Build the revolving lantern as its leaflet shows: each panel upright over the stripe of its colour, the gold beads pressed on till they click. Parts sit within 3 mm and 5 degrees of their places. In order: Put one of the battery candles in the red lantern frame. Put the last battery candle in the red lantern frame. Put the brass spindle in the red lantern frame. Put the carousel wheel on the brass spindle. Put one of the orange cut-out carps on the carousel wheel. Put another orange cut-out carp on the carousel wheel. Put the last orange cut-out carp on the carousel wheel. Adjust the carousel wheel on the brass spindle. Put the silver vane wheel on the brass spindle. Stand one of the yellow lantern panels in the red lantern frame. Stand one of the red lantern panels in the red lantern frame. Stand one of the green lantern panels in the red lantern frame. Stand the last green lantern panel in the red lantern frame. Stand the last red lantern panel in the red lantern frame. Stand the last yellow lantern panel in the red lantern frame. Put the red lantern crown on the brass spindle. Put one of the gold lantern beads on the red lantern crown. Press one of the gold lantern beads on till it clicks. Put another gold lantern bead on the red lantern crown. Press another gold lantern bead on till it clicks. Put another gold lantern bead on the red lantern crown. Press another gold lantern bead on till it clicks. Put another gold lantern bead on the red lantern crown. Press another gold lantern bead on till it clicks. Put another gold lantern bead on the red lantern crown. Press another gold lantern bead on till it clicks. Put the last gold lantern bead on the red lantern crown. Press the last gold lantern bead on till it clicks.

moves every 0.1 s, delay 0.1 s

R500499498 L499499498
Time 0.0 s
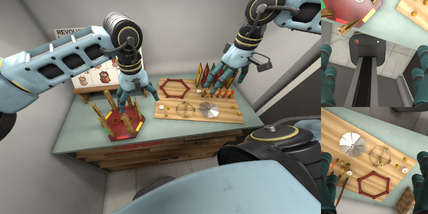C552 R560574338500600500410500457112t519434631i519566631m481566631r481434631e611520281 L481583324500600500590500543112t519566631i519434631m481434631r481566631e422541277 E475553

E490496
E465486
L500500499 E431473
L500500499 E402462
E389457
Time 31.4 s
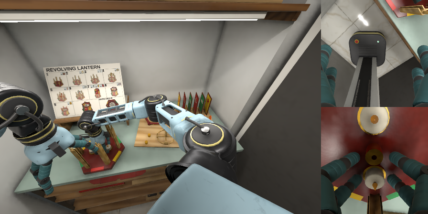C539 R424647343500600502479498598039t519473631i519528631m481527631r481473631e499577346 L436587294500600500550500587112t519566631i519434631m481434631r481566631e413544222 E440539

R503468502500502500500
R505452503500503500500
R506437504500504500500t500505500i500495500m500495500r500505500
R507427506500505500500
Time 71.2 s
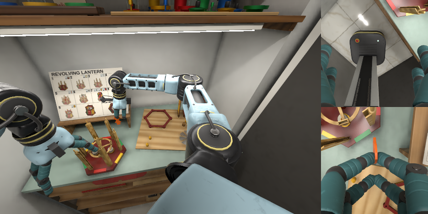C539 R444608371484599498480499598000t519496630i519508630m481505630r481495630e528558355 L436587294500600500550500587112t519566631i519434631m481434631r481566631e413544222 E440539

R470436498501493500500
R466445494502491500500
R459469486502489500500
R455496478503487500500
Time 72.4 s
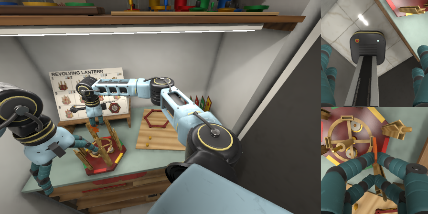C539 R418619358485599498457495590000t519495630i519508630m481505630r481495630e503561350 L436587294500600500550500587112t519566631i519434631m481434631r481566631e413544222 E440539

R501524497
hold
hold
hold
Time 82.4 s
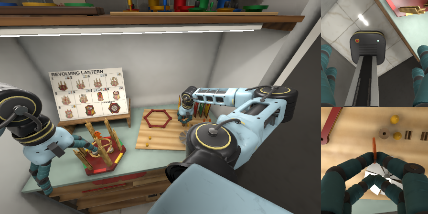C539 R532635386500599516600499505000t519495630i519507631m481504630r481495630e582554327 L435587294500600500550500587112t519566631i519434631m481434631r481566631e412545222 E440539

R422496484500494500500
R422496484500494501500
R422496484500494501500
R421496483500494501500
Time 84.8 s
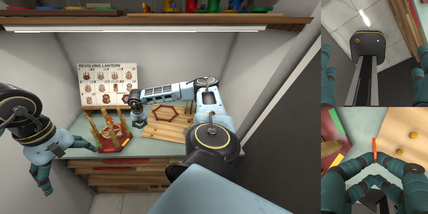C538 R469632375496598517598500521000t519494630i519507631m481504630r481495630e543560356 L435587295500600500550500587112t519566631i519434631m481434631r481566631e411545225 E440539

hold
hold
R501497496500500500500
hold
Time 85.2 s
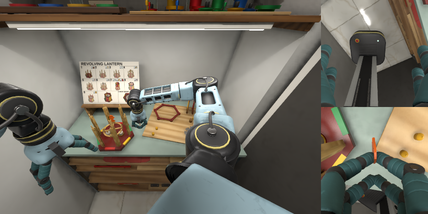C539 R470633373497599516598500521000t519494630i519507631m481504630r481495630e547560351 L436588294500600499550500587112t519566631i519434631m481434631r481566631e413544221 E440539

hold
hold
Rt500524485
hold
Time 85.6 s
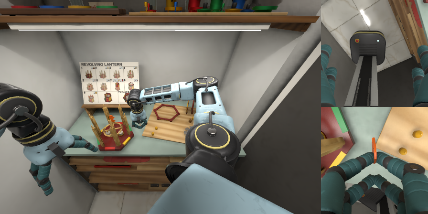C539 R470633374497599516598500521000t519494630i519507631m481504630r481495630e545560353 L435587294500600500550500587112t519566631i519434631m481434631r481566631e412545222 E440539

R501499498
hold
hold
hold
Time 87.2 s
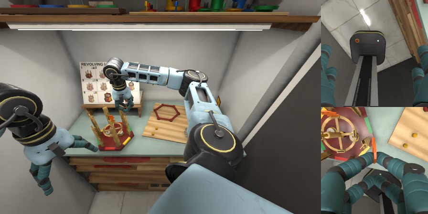C539 R453594371498599516597498523000t519494630i519507631m481504630r481495630e526553355 L436587294500600500550500587112t519566631i519434631m481434631r481566631e412545222 E440539

R434504489501498498500
R432513489501498498500
R437525490501498498500i500461468
R444536490
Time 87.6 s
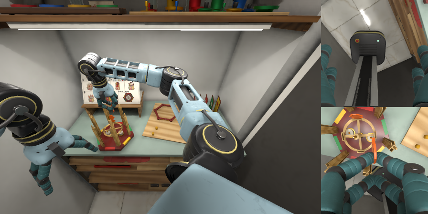C539 R433594368501599516597495525000t519494630i519507631m481504630r481495630e505551351 L436587294500600500550500587112t519566631i519434631m481434631r481566631e413544222 E440539

R454548491502498500500
R462556493502499500500
R471560495
R478558496
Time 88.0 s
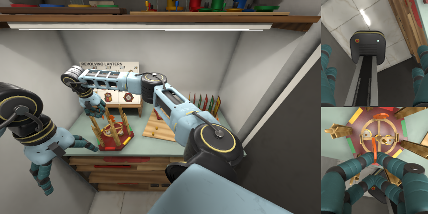C539 R418608366503599516596493526000t519494631i519507631m481504630r481495630e492557345 L436587294500600500550500587112t519566631i519434631m481434631r481566631e413544222 E440539

R487550497501499501500
R493538498
R498524498
hold
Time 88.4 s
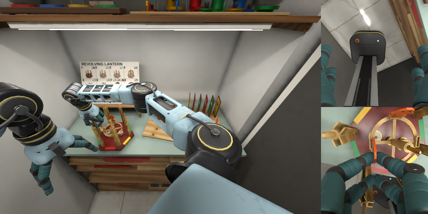C539 R414623366503599517596493527000t519494631i519507631m481504630r481495630e488563342 L436587294500600500550500587112t519566631i519434631m481434631r481566631e413544222 E440539

R501505498
hold
hold
hold
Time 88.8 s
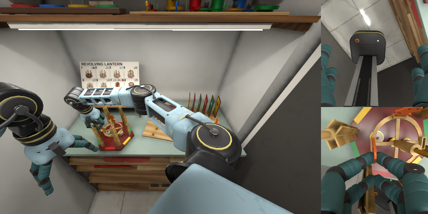C539 R413625366502599517596493527000t519494631i519507631m481504630r481495630e488563342 L436587294500600500550500587112t519566631i519434631m481434631r481566631e413544222 E440539

hold
hold
hold
R502499498
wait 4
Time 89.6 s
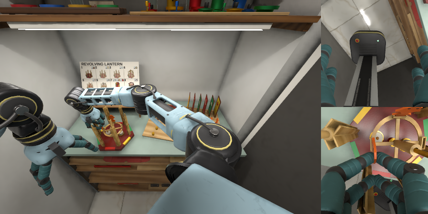C539 R414625366502599517596494527000t519494631i519507631m481504630r481495630e488563342 L436587294500600500550500587112t519566631i519434631m481434631r481566631e413544222 E440539

R500502500499500500500
R500505501
R500508501
R501509500499501500500
R501510499
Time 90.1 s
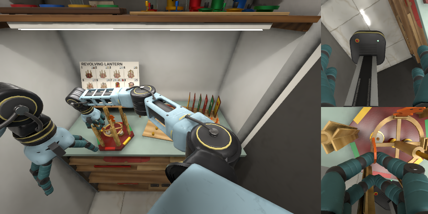C539 R413627366502599516596494527000t519494631i519507631m481504630r481495630e487564341 L436587294500600500550500587112t519566631i519434631m481434631r481566631e413544222 E440539

R501510499
R501507498
hold
hold
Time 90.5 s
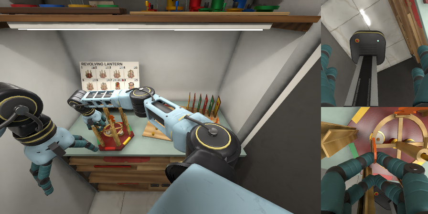C539 R413630366502599515596494526000t519494631i519507631m481504630r481495630e487565341 L436587294500600500550500587112t519566631i519434631m481434631r481566631e413544222 E440539

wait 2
Rt500512494i500477486m500482489r500518489
Rt499500500i500501500m500499500r500499500
Rt500498500i500502500m500502500r500498500
Rt500496500i500504500m500504500r500496500
Rt500495500i500505499m500505500r500497500
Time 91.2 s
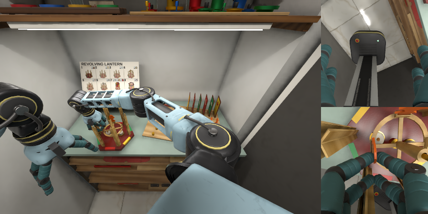C539 R414630366502599515596494526001t518492631i519509632m481506630r481492630e487566341 L436587294500600500550500587112t519566631i519434631m481434631r481566631e413544222 E440539

Rt500495500m500505500r500496500
Rm500504501r500497501
Ri500501500m500503501
R502493499r500498501
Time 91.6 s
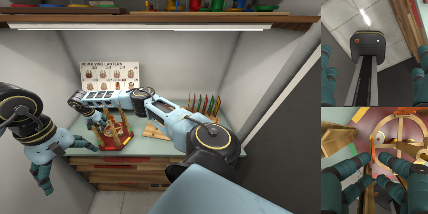C539 R414630366502599515596494526010t518487631i519514631m481511631r481489631e487566341 L436587294500600500550500587112t519566631i519434631m481434631r481566631e413544222 E440539

R503484499500501500500
R506469499500503500500
R509453499500505500500
R520446501500512501500t500498500i500501500m500503500r500498500
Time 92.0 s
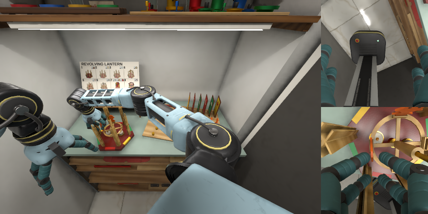C539 R414625366502599515597494525011t518487631i519514631m481512631r481487631e489562343 L436587294500600500550500587112t519566631i519434631m481434631r481566631e413544222 E440539

R535448504501522502500
R551457506501532503500m500502500r500498500
R561468508501540504500i500501500
R567476508500543504500
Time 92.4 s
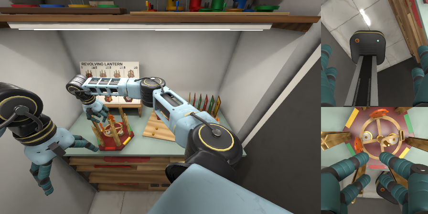C539 R425610368503599516600497502013t518485631i519514631m481515631r481485631e502557350 L436587294500600500550500587112t519566631i519434631m481434631r481566631e413544222 E440539

R569481508500545504500
R569487508500545504500
R569494508500545504500
R569502508500545504500
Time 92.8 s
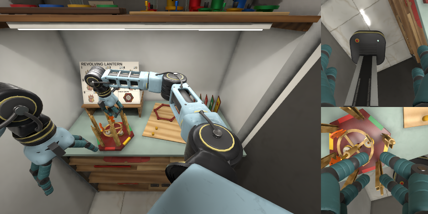C539 R445605371504599515590503456014t518485631i519515631m481515631r481485631e522557355 L436587294500600500550500587112t519566631i519434631m481434631r481566631e413544222 E440539

R570510508500545504500
R570516508500546504500
R570519509500546504500
R569520509500545504500
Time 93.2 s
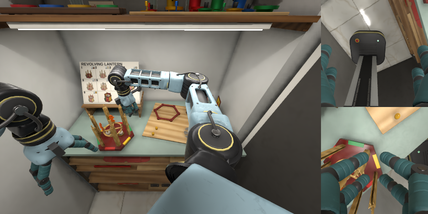C539 R466608374505599513559508420014t518485631i519515631m481515631r481485631e541557354 L436587294500600500550500587112t519566631i519434631m481434631r481566631e413544222 E440539

R569520508500545504500
R569521508500545505500
R569521508501545505500
R569521508501545505500e550494471
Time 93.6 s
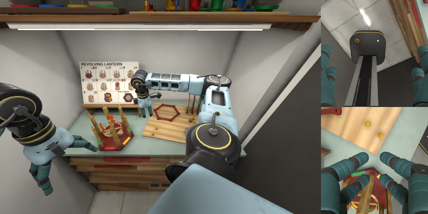C539 R487614377505599511514510402014t518485631i519515631m481515631r481485631e560556347 L436587294500600500550500587112t519566631i519434631m481434631r481566631e412544222 E440539

R569520508501544504500e546496470
R569520508500544505500
R568520508500544505500
R568521508501545505500
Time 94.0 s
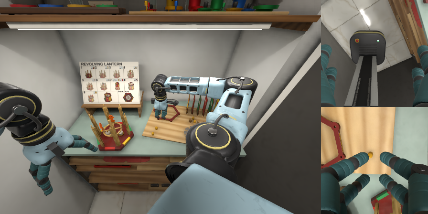C539 R508621381504600509467510406014t518485631i519515631m481515631r481485631e574555337 L435587294500600500550500587112t519566631i519434631m481434631r481566631e412545222 E440539

R568520508501545504500
R569520508501544504500e525497470
R569520508501544505500e522500471
R569520508501544505500e519502473
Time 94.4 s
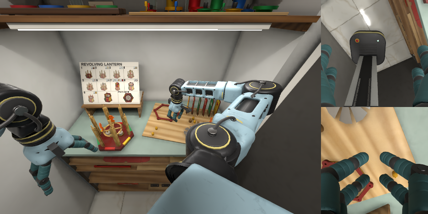C539 R529628384503600508427507432014t518485631i519515631m481515631r481485631e582553327 L435587294500600500550500587112t519566631i519434631m481434631r481566631e412545222 E440539

R569520508501544505500e517502474
R566519508501543504500
R561518507501540504500
R552515506501534503500
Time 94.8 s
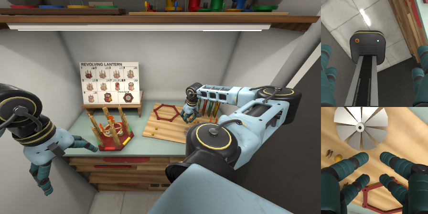C539 R550635387501600507404503473014t518485631i519515631m481515631r481485631e587554320 L435587294500600500550500587112t519566631i519434631m481434631r481566631e412545222 E440539

R540511504501526502500
R528507502501517501500
hold
R507501499501504500500
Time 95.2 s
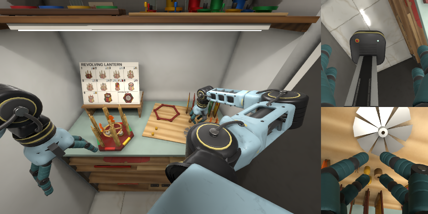C539 R562639389500600508400500501014t518485631i519515631m481515631r481485631e588555318 L435588294500600500550500587112t519566631i519434631m481434631r481566631e412545222 E440539

hold
hold
hold
B502497495
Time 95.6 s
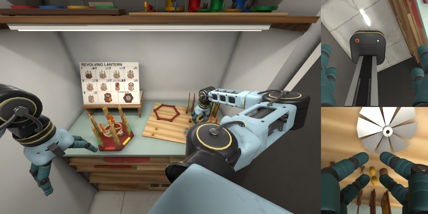C539 R563639389500600508400500503014t518485631i519515631m481515631r481485631e588555318 L435588294500600500550500587112t519566631i519434631m481434631r481566631e412545222 E440539

B508489481
B515478463
B520470450
B521468448
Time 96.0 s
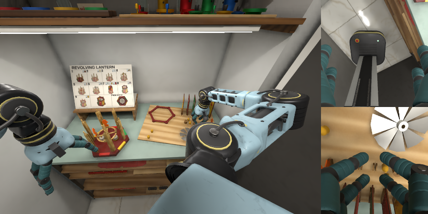C538 R563638390501600509400500503014t518485631i519515631m481515631r481485631e588555320 L435587295500600500550500587112t519566631i519434631m481434631r481566631e413545224 E440539

B518474456
B511485474
hold
hold
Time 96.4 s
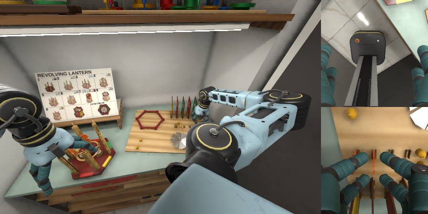C539 R563639387500600508400500503014t518485631i519515631m481515631r481485631e588554314 L435588293500600499550501587112t519566631i519434631m481434631r481566631e411545218 E440539

hold
hold
hold
R501502503
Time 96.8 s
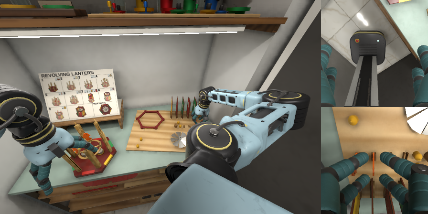C539 R563639389500600508400500503014t518485631i519515631m481515631r481485631e588555318 L435588294500600500550500587112t519566631i519434631m481434631r481566631e412545222 E440539

hold
hold
hold
hold
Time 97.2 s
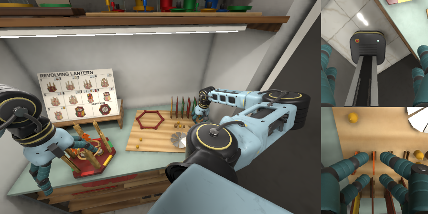C539 R563639389501600508400500503014t518485631i519515631m481515631r481485631e588555318 L435587294500600500550500587112t519566631i519434631m481434631r481566631e412545222 E440539

hold
R502501500
R503502500
R504501499
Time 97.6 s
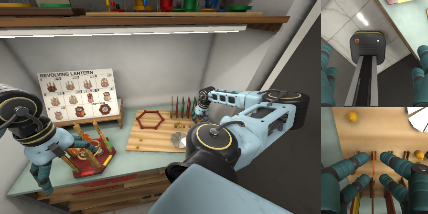C539 R563639389501600508400500503014t518485631i519515631m481515631r481485631e588555318 L435588294500600500550500587112t519566631i519434631m481434631r481566631e412545222 E440539

hold
hold
hold
hold
R499507499
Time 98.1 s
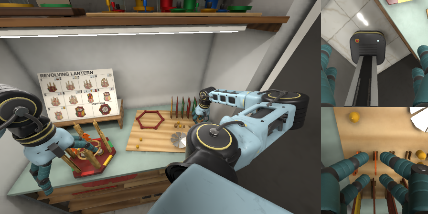C539 R564640389500600508400500503014t518485631i519515631m481515631r481485631e588555318 L435588294500600500550500587112t519566631i519434631m481434631r481566631e412545222 E440539

R498515499
R498521499
R499522499
R500517498
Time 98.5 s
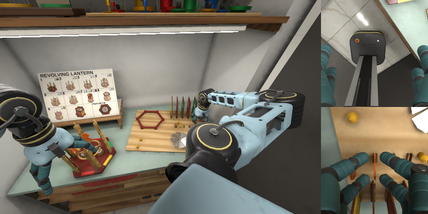C539 R564644389501600508400500503014t518485631i519515631m481515631r481485631e587556320 L435588294500600500550500587112t519566631i519434631m481434631r481566631e412545222 E440539

hold
hold
Rt500505500i500495500m500495500r500506500
hold
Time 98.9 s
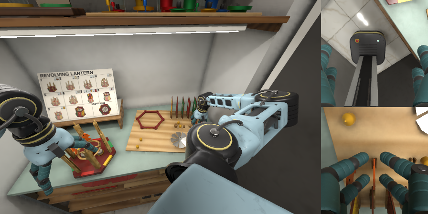C539 R563648389500600508400500503014t518485631i519515631m481515631r481485631e587556321 L435588294500600500550500587112t519566631i519434631m481434631r481566631e412545222 E440539

Rt500505500i500495500m500495500
Rt500505500i500495500m500495500r500506500
Rt500505500i500495500m500495500r500506500
Rt500505500i500495500m500495500
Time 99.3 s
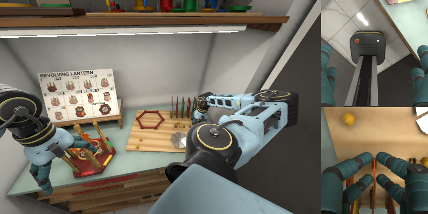C539 R563648389501600508400500503001t518491631i519509631m481509631r481492632e587556321 L435588294500600500550500587112t519566631i519434631m481434631r481566631e412545222 E440539

Rt500502499i500496498m500495498r500505498
Rt500509494i500484491m500483490r500517490
R500499499t500504497i500492495m500490495r500510495
R500494499t500501499i500497498m500495497r500505497
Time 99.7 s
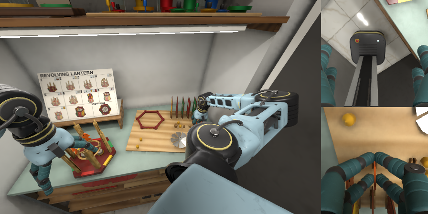C539 R564648389501600508400500503000t518494630i519506630m481508631r481494631e587556321 L435588294500600500550500587112t519566631i519434631m481434631r481566631e412545222 E440539

R500489499i500498499m500496498
R500483499t500501500i500498499
R500480499t500501500m500495498e503500495
R500480499r500505498
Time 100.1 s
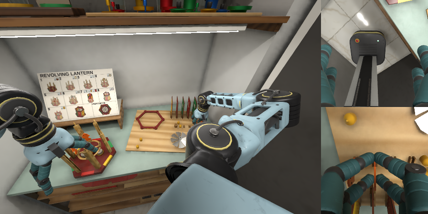C539 R563645389501600508400500503000t518493630i519506630m481508631r481493631e587555320 L435588294500600500550500587112t519566631i519434631m481434631r481566631e412545222 E440539

R501481499i500497499
R501486498
hold
hold
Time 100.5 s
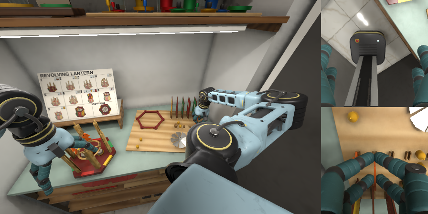C539 R564639389501600508400500503000t518493630i519506630m481508631r481493631e588555318 L435588294500600500550500587112t519566631i519434631m481434631r481566631e412545222 E440539

hold
R500499499
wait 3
R500499499
R499499499
hold
hold
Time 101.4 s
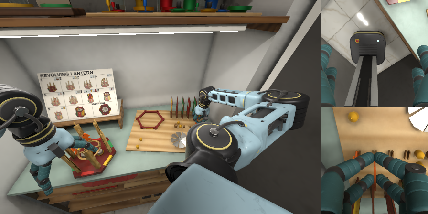C539 R563639389501600508400500503000t518493630i519506630m481508631r481493631e588555318 L435588294500600500550500587112t519566631i519434631m481434631r481566631e412545222 E440539

hold
R493497497500494500500
R483494495500488500500
R469489491500478500500
R458485488500471501500
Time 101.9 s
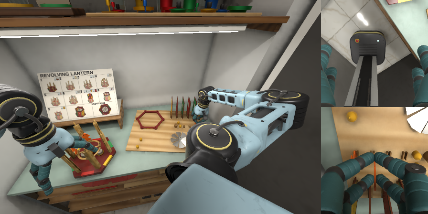C539 R560638389500600508400500496000t518493630i519506630m481508631r481493631e588554318 L435588294500600500550500587112t519566631i519434631m481434631r481566631e412545222 E440539

R447481486500463501500e496498507
R441479485499459501500e494500511
R437477484499456500500e491502516
R435477484500455500500e489503519
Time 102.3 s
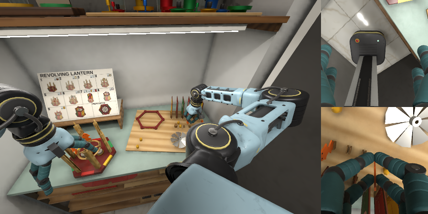C539 R544632385497600507409500459000t518493630i519506630m481508631r481493631e587553321 L435587294500600500550500587112t519566631i519434631m481434631r481566631e412545222 E440539

R435477483500455501500
R435477483500455501500
R435477483500454501500
R435477483500454501500
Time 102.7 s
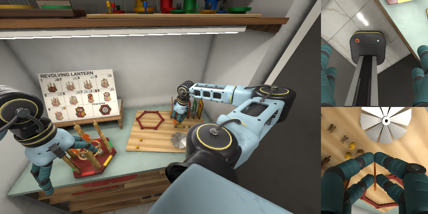C539 R524626380494600505439500421000t518493630i519506630m481508631r481493631e582554328 L435588294500600500550500587112t519566631i519434631m481434631r481566631e412545222 E440539

R435477483500454501500e472506532
R435477483499455501500e468506533
R435477483500455501500e463508535
R434477483500455500500
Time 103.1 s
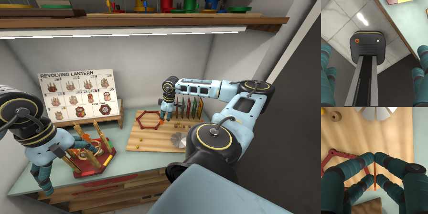C539 R504619375492600501484499401000t518493630i519506630m481508631r481493631e573555338 L435588294500600500550500587112t519566631i519434631m481434631r481566631e412545222 E440539

R434477483500455501500
R434477483500455501500
R434477483500455501500
R435477483500455501500
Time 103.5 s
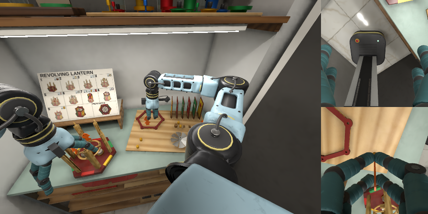C539 R483612370492600497532499405000t518493630i519506630m481508631r481493631e558556348 L435587294500600500550500587112t519566631i519434631m481434631r481566631e412545222 E440539

R435476483500455501500
R435477483500455501500
R434476483500454501500
R434477482500454501500e429493508 Le501500502
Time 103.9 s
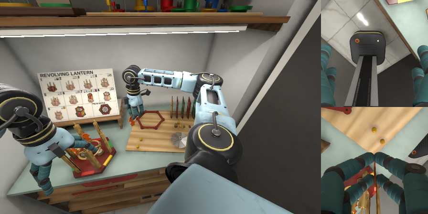C539 R463605365495600493573499431000t518493630i519506630m481508631r481493631e538556354 L436587294500600500550500587112t519566631i519434631m481434631r481566631e412545222 E440539

R434477482500454501500
R435477482501455501500
R435477482501455501500
R436480483501456501500
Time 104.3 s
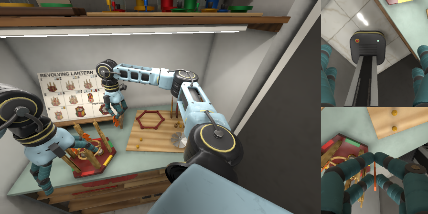C539 R443598360499600490597499474000t518493630i519506630m481508631r481493631e516554354 L436588294500600500550500587112t519566631i519434631m481434631r481566631e413545222 E440539

R438495483501457501500
R442515484501460501500
R451541486501466501500
R461560490501473501500
